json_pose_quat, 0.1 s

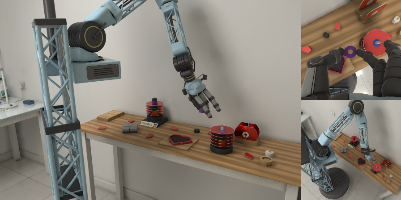R 615 -120 1010, 42 -2 -91, 1 -100 3, 30, tips 0 -28 176, 30 95 176, 0 24 178, -30 97 176. Camera -195 -1181 1403, 42 87 -25, 90 -44 -3
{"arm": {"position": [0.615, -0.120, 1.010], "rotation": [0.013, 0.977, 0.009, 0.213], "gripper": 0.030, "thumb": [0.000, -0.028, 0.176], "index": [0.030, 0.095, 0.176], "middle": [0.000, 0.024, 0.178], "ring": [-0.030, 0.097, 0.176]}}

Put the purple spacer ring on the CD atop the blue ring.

{"arm": {"position": [0.623, -0.175, 1.000], "rotation": [0.021, 0.976, -0.014, 0.217], "gripper": 0.015, "thumb": [0.000, -0.021, 0.174], "middle": [0.000, 0.013, 0.175], "ring": [-0.030, 0.096, 0.176]}}
